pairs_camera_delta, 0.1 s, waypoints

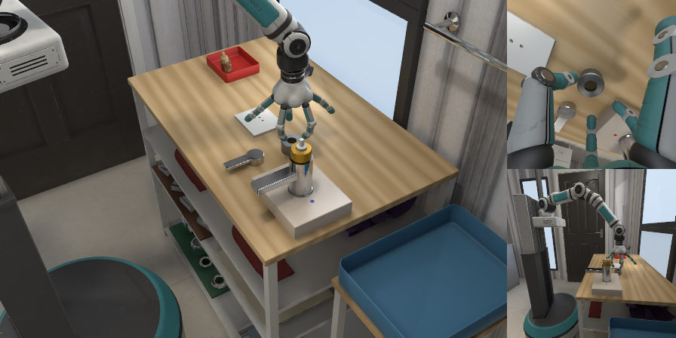R 102 -112 1443, 4 76 65, 11 64 -76, 76, tips 0 -46 146, 112 -36 129, 27 37 146, -27 37 147, -113 -37 129. Base. Camera 937, -4 -76 -65

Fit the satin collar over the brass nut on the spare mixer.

position x=+1 y=+13 z=+15 rotation rx=+0.1 ry=+0.0 rz=-0.4 grip=-1 thumb thumb_x=+0 thumb_y=+1 thumb_z=+0 index index_x=+0 index_y=+0 index_z=+0 middle middle_x=+0 middle_y=-1 middle_z=+0 ring ring_x=+0 ring_y=+0 ring_z=+0 little little_x=+0 little_y=+0 little_z=+0 | base forward=+0 left=+0 turn_left=+0.0
